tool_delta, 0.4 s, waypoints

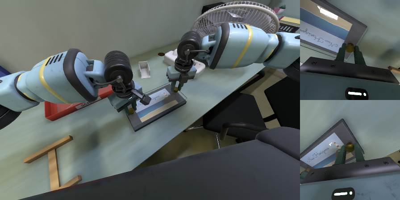R 131 373 344, 0 100 0, 99 0 17, 26. L -82 373 218, 1 100 -1, -72 0 -70, 25. Base. Camera 1189, 0 81 59, 100 0 0

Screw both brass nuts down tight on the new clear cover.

R501500500500501610492 L498501500500499611492
